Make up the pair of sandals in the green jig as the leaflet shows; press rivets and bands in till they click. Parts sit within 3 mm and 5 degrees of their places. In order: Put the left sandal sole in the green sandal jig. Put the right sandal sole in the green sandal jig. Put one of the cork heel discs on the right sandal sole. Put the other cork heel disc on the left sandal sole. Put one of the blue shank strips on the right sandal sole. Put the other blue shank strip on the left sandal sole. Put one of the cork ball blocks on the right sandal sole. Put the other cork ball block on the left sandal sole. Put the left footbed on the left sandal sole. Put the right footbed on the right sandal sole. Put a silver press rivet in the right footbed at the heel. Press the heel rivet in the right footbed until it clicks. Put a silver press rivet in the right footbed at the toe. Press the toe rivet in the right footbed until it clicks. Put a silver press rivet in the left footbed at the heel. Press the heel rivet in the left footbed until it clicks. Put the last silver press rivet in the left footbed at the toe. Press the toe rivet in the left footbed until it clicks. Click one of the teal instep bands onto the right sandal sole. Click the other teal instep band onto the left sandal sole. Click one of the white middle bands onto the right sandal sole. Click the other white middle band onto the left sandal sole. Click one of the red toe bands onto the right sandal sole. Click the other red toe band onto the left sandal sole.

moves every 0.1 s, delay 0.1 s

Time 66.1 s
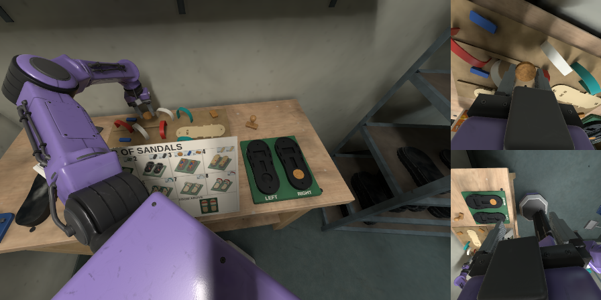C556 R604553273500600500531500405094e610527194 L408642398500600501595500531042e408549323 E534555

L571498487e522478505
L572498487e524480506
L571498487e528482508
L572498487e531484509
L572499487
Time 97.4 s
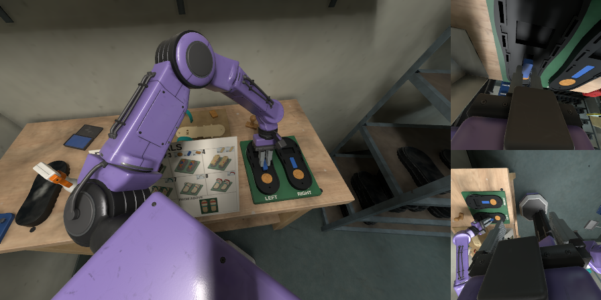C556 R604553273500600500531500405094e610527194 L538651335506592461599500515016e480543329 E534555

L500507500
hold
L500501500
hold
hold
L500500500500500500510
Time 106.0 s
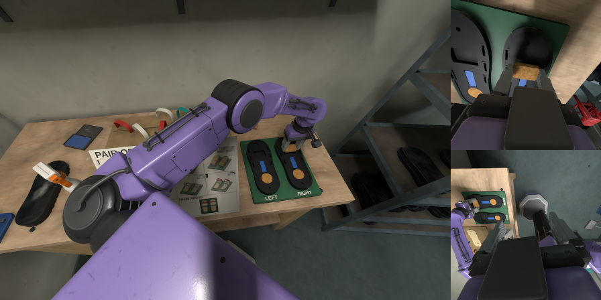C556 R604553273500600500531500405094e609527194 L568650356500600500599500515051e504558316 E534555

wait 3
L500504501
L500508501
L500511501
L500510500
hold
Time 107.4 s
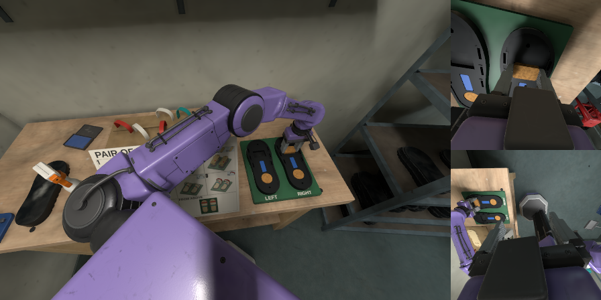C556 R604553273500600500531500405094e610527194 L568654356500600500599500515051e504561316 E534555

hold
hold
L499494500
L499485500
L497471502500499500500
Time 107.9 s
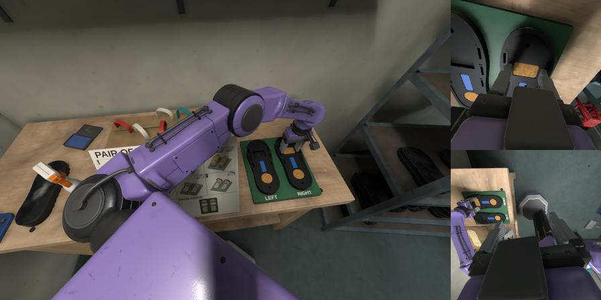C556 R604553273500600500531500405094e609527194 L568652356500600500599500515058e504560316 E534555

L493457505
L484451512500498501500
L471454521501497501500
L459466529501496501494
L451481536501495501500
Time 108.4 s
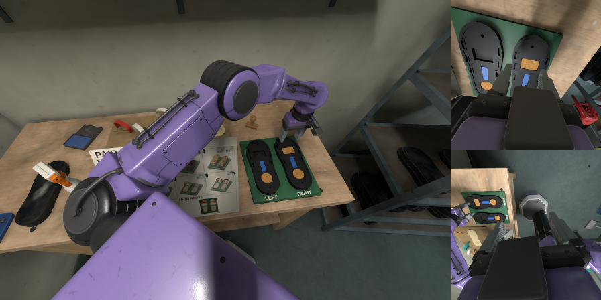C556 R604553273499600500531500405094e609527194 L562636361500600501598500517056e500549317 E534555

L447492539501495501494
L445499540502494501500e470487517
L445500540502494501500e470490517
L444501540502494501500e471494517
L444501540502494501500e472496515
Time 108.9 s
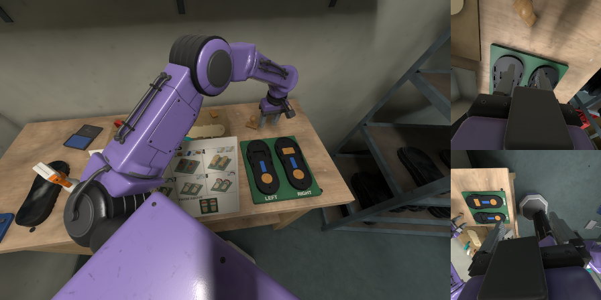C556 R604553273499600500531500405094e610527194 L540633376499600503597500525046e488540322 E534555

L444502540503494502500e473499515
L445502540503494502500e474501514
L445502540502495501500
L445501541502495501500
L445501540502495501500
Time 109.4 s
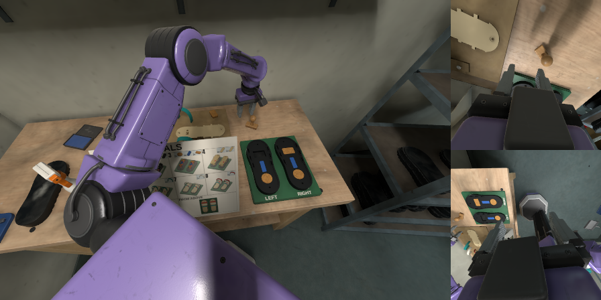C556 R604553273499600500531500405094e610527194 L515634395497600506594501534046e474540330 E534555

L445501540503494501500
L445502540503494501500
L446501540503494500500
L446501539502495501500
L451504535502495500500
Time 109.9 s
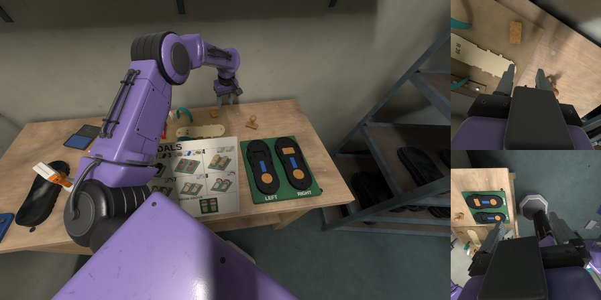C556 R604553273499600500531500405094e610527194 L494634410496599509591500541046e466544334 E534555

L459507530502496501500
L471512521
L484514512501498501500
L494513505
L499508501
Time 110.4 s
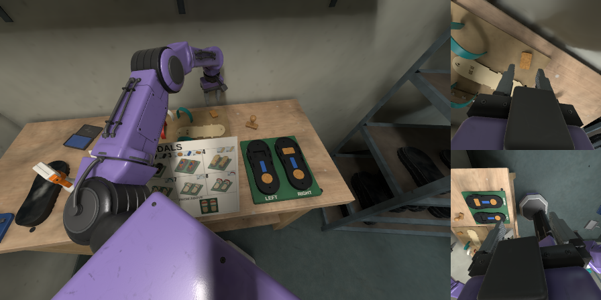C556 R604553273500600500531500405094e610527194 L480639419494599510589500545046e461554339 E534555

hold
hold
hold
hold
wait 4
L501509499500500499500
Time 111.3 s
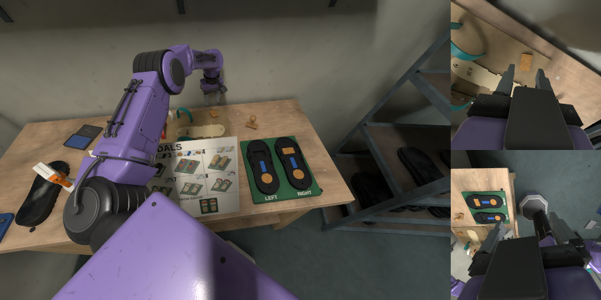C556 R604553273500600500531500405094e610527194 L480640419494599511589500545046e461554339 E534555

L502518498
L503531498499500499500
L502538499
L501538499499501499500
L501533500
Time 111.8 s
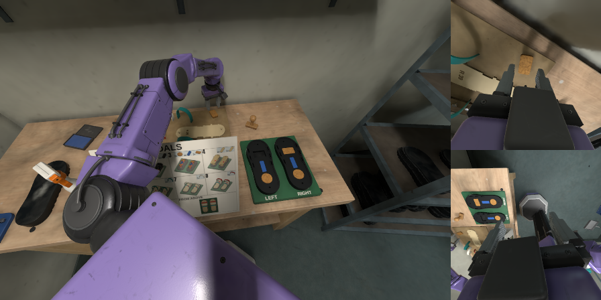C556 R604553273500600500531500405094e610527194 L481651419495599510589500545046e462562340 E534555

L500525500
L500518500
L500511500
hold
hold
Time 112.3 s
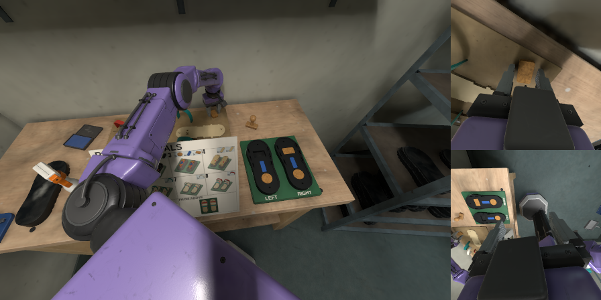C556 R604553273500600500531500405094e610527194 L481659419496599509590499544046e463568341 E534555

hold
L500499500500500500494
hold
L500499500500500500494
hold
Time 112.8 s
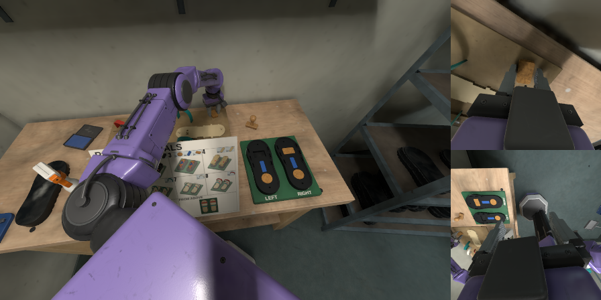C556 R604553273500600500531500405094e610527194 L481659419496599510590499544034e463568341 E534555

L500500499500500500494
hold
L500500500500500500494
hold
L500500500500500500494
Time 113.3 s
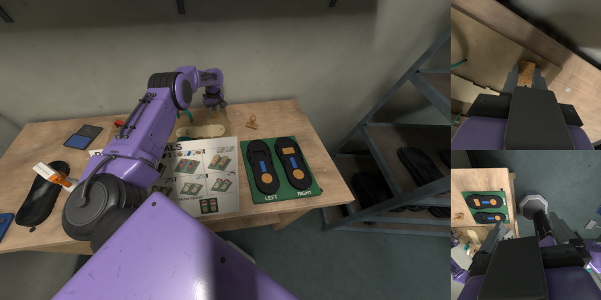C556 R604553273500600500531500405094e610527194 L481659419496599510590499544031e463568341 E534555

hold
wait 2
L500491499
L502481497500498500500
L509471489500494500500
L517469478499488500500e502459492
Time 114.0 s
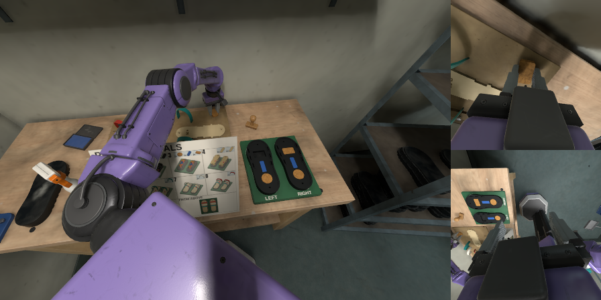C556 R604553273500600500531500405094e610527194 L482654418496599510589499546031e463562340 E534555

L526476466499483500500
L531486459499479499500
L534494456499477499500
L534497456499476499500
L534497456499476500500
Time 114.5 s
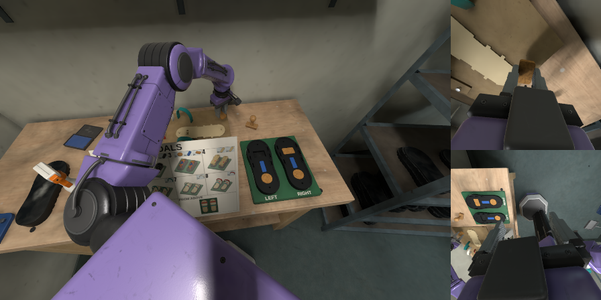C556 R604554273500600500531500405094e610527194 L494648403495600508572498569031e469546334 E534555

L533497456499477500500
L534497455499477500500
L534497455499477500500
L534497455499477500500
L534498456499477500500
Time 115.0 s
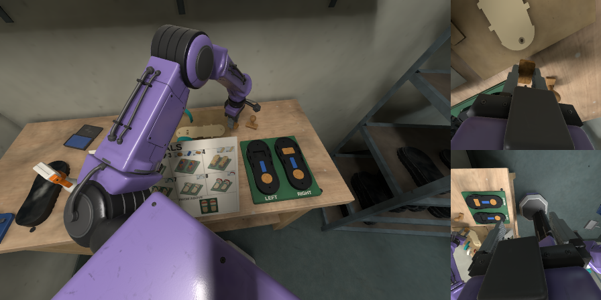C556 R604554273500600500531500405094e610527194 L509647384492600505545499589031e482538325 E534555

L534498456499477500500
L534498456500477500500e525491474
L534497456500477501500
L534497456500477501500
L534497456500477501500
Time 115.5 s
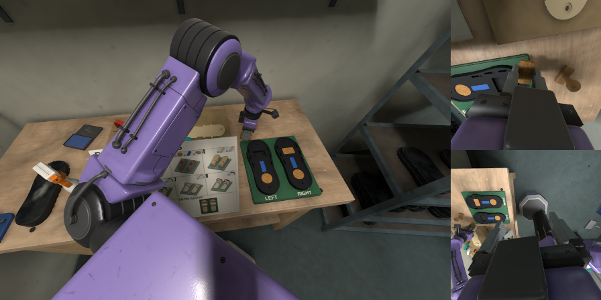C556 R604553273500600500531500405094e610527194 L523645366491600502513499599031e493534314 E534555

L532498458500478501500
L528502464500481501500
L522507471499485500500
L514512481499490500500
L507514491
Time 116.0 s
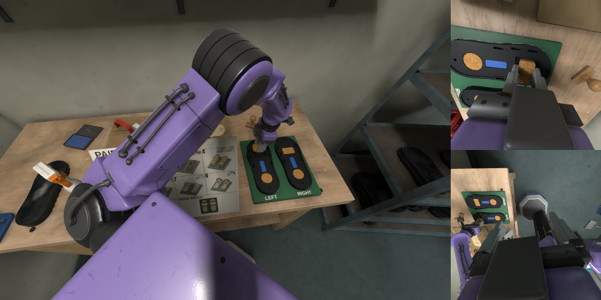C556 R604553273500600500531500405094e609527194 L534647352489599499487500599031e501535305 E534555

L502511498
hold
hold
hold
hold
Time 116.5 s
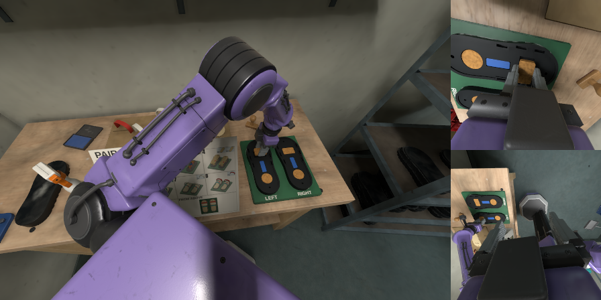C556 R604553273500600500531500405094e610527194 L535650351490599499485500599031e502537305 E534555

hold
L500500500
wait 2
L500504499
L499507499
L499510500
L500509501
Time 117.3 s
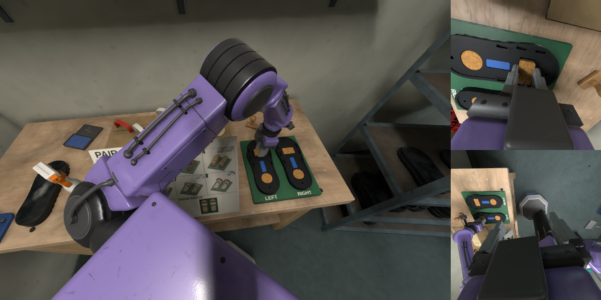C556 R604553273500600500531500405094e610527194 L535651351489599499485500599031e503537305 E534555

L500508500
L500507500
hold
hold
hold
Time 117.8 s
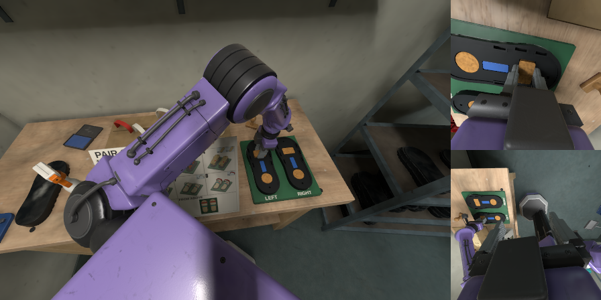C556 R604553273500600500531500405094e610527194 L535654351490599499485500599031e503539306 E534555

L500500499500500500510
L500500499500500500509
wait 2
L500498500
L499490500
L498479501
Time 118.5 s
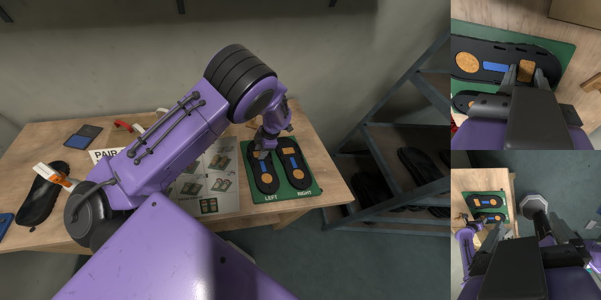C556 R604553273500600500531500405094e610527194 L535654351489599499485500599040e503539306 E534555

L489466503
L479459505501500499540
L461464508501500499540
L448475511501500499540e469468502
L438488514501500499513e467474508
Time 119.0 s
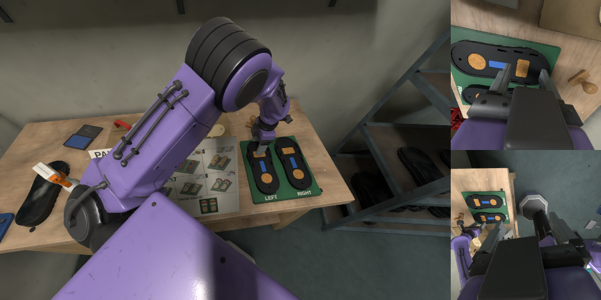C556 R604553273499600500531500405094e609527194 L527640353491600500486499599085e495527303 E534555

L435495515502500499500e466479510
L433498515502500499500e467482510
L433498513502500499500e466484510
L433498512
L433498510502500499500
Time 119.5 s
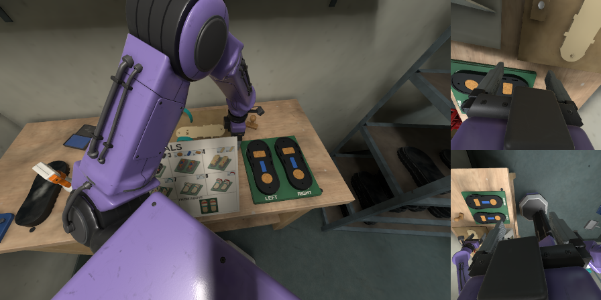C556 R604553273499600500531500405094e610527194 L500638359493600503486496599089e481519307 E534555

L433498508502500499500
L433499506502500499500
L433499503502500499500
L433498500502500499500
L433498497502500499500
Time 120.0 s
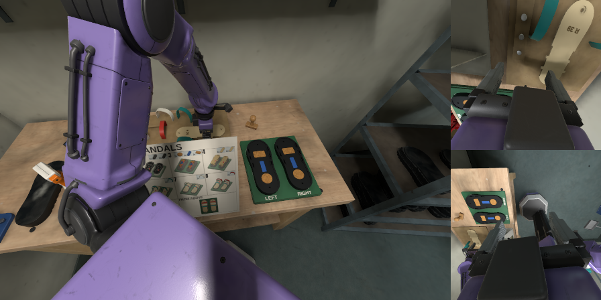C556 R604553273499600500531500405094e610527194 L475638361495600505486494599089e468515310 E534555

L433498495502500499500e454492498
L433498492
L433498490502500499500
L433498489
L433499488502500499500
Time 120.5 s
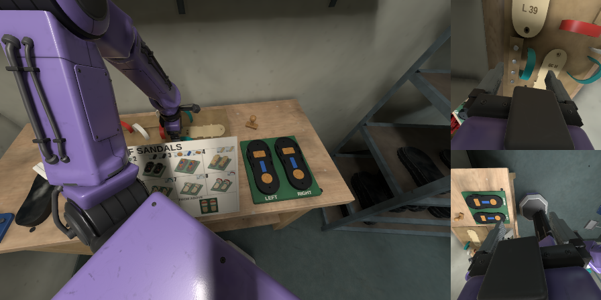C556 R604553273499600500531500405094e610527194 L447637359497600508486492599089e449512308 E534555

L435498488
L437499488502500499500
L446503490e472503493
L456507493e481505499
L473512496e491507507
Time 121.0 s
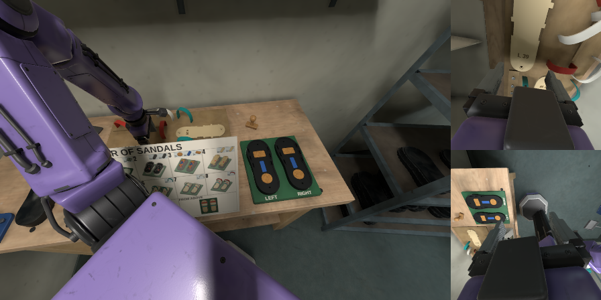C556 R604553273499600500531500405094e610527194 L419637353499599510486490598089e430512303 E534555

L486513499e494508509
L496511499e498505508
hold
hold
hold
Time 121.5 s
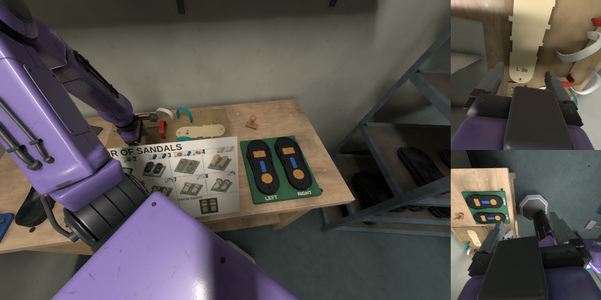C556 R604553273500600500531500405094e610527194 L413641352499599510486490598089e428514306 E534555

hold
hold
hold
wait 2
L500507501
L501516501501500500500
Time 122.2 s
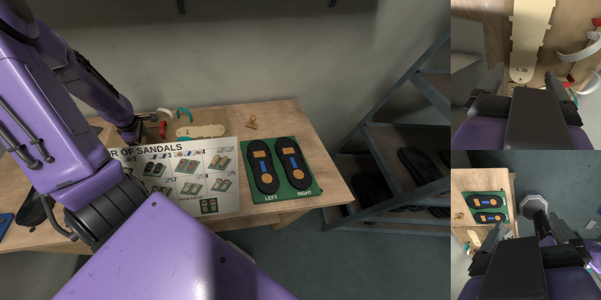C556 R604553273500600500531500405094e610527194 L414641352498599510486489598089e428514306 E534555

L501528501
L501534501
L500534501
L500529501
L500522500
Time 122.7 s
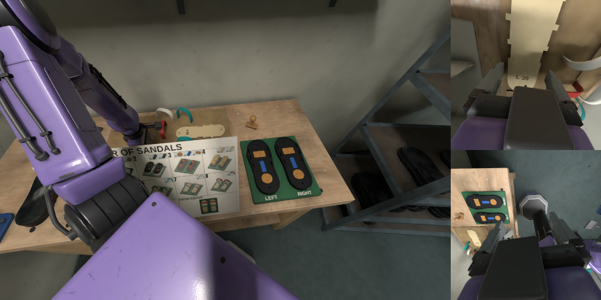C556 R604553273500600500531500405094e610527194 L414654352499599511486489598089e425522315 E534555

L500516500
L500510499
hold
hold
hold
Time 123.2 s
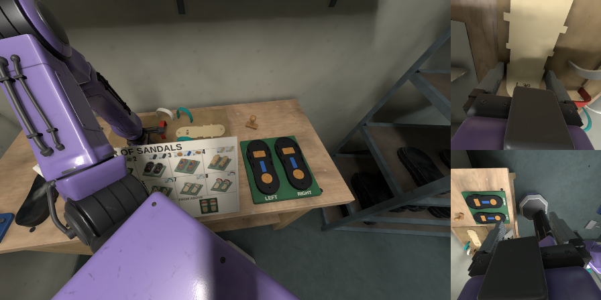C556 R604553273500600500531500405094e610527194 L414658353498599511486489598089e424525317 E534555

L500500500500500500460
L500500500500500500460
L500500500500500500460
L500500500500500500490
L500500500500500500490
L500500500500500500490
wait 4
L500490500
L501478500
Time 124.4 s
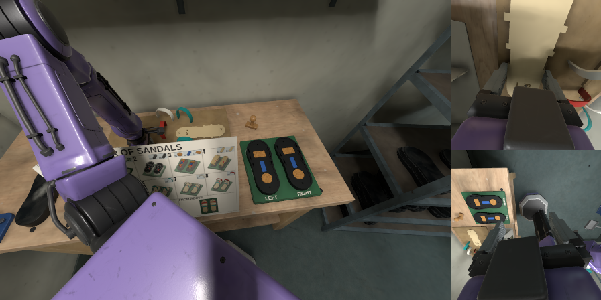C556 R604553273500600500531500405094e610527194 L414658352499599511486489598075e424525317 E534555

L505461501500501500500
L511450502499503500500
L525448506499508501500
L539454509499513501500
L553469513498518502500
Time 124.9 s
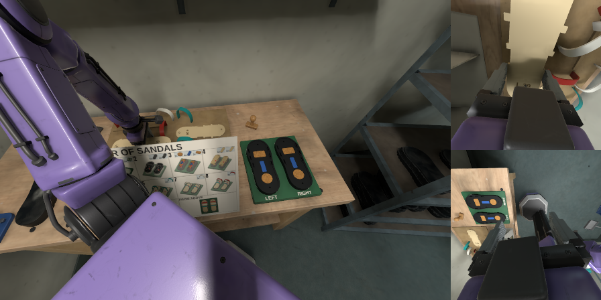C556 R604553273500600500531500405094e610527194 L421640355499599511493489599075e433513307 E534555

L560483515498520502500e529492498
L565493516498522502500e528499506
L566498517498522501500e526503509
L567499517498523501500e528505511
L567499516498523500500e528507512
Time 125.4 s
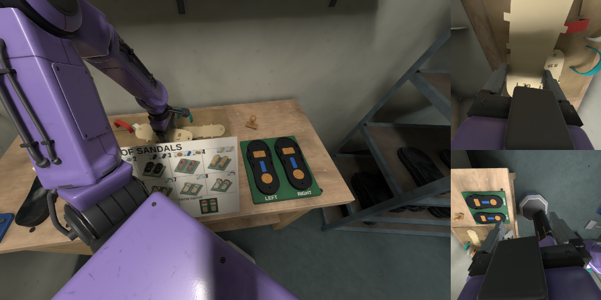C556 R604553273500600500531500405094e610527194 L446635361498600508523493597075e446512308 E534555

L568498516499523500500e527507512
L568499517499522500500e527509513
L568499517498522501500e526511514
L567499517498522501500
L567499514498523501500
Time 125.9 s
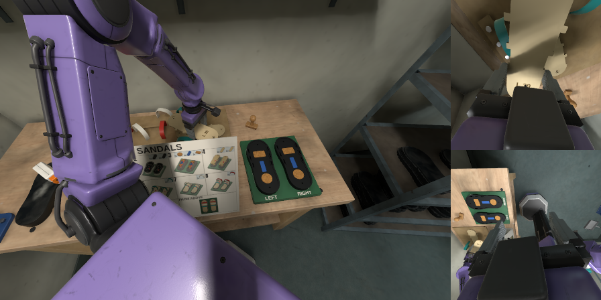C556 R604553273500600500531500405094e610527194 L474635368499600506553496585075e458516314 E534555

L567499511499523500500
L567498504499523500500
L567498496499523500500
L565498485498524500500
L562499475498524500500
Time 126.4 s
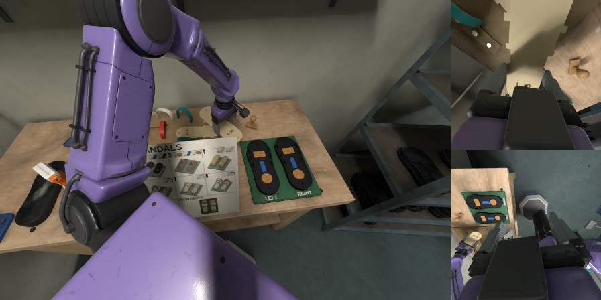C556 R604553273500600500531500405094e610527194 L502634370499600504578498562075e469521317 E534555

L557499465498523500500
L551499456499521500500e519498488
L545498449499519500500
L541498445499518499500
L538501443498517499500
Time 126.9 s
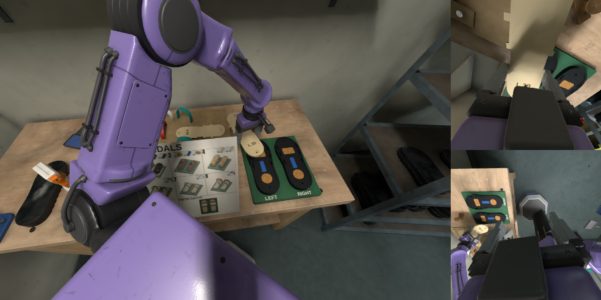C556 R604553273500600500531500405094e610527194 L524634352500600502593499536075e478521312 E534555

L536506444498516500500
L532516450498514500500
L526526459499512500500
L518535472499508499500
L511538483499505499500
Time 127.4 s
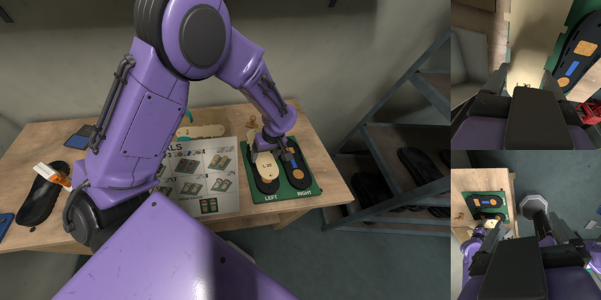C556 R604553273500600500531500405094e609527194 L537641333500600500599500517075e488523307 E534555

L505533493
L501525497500501500500
L500514499
hold
L500501500
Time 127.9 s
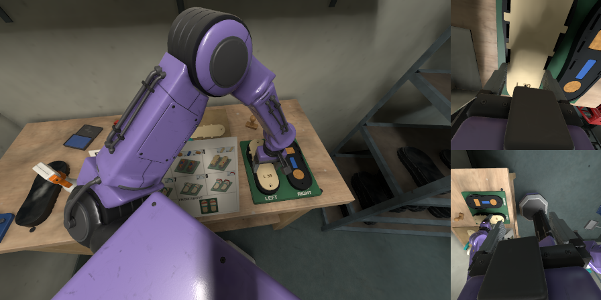C556 R604553273500600500531500405094e610527194 L538651331500600500599500515075e493529308 E534555

hold
hold
hold
hold
hold
hold
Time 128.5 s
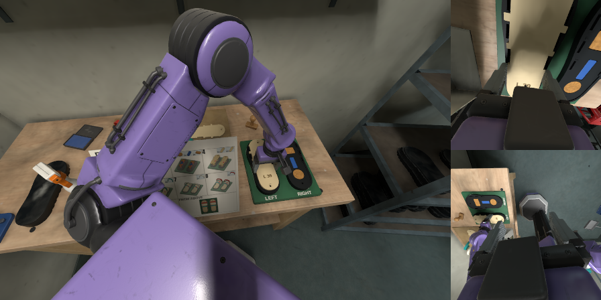C556 R604553273500600500531500405094e610527194 L538651331500600500599500515075e493529308 E534555

L500503500
L500505500501501499500
L500507500
L500507500
hold
hold
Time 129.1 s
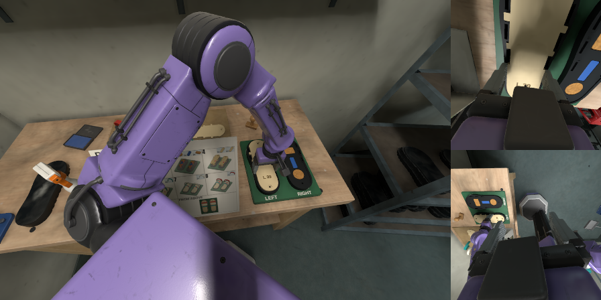C556 R604553273500600500531500405094e610527194 L538654331501600500599499514075e494530308 E534555

hold
hold
L500500500500500500510
L500500500500500500508
hold
hold
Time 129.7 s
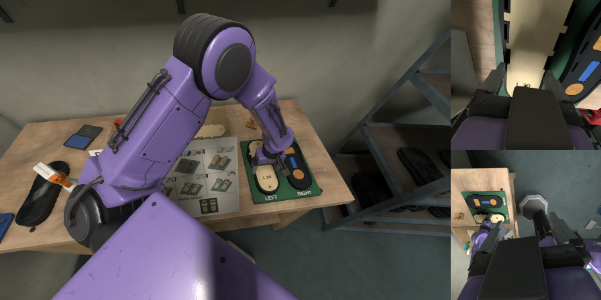C556 R604553273500600500531500405094e610527194 L538654331501600500599499514083e494530308 E534555

L500494500
L500485501
L497476510500504500500
L493473526500510500500e476491514
L488478544500516500500e470499527
L485486557500521500500
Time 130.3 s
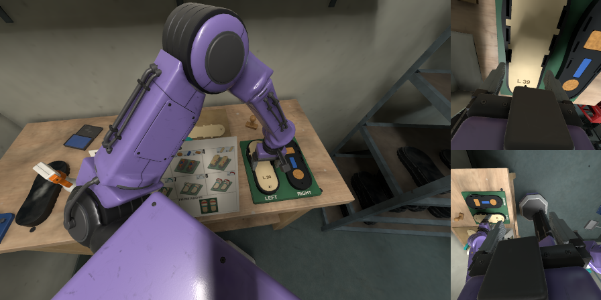C556 R604554273499600500531500405094e609527194 L537648334501600501599499510083e490527309 E534555

L482493562500523501500
L480495560500524501500
L476496554500524501500
L471496547500524500500
L466496540500524500500
